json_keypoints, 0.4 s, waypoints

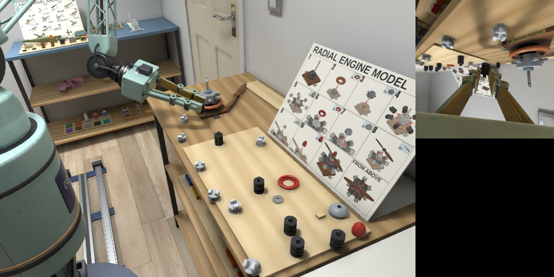R 567 162 894, 74 -57 -35, 64 76 14, 25. Camera 292 -753 1353, 26 80 -53, 93 -36 -9
{"arm": {"points": [477.8, 230.2, 936.5, 552.8, 145.4, 890.9, 581.5, 179.3, 897.2]}}

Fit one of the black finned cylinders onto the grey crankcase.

{"arm": {"points": [551.6, 237.3, 1011.5, 613.4, 177.4, 925.2, 644.8, 203.1, 940.7]}}
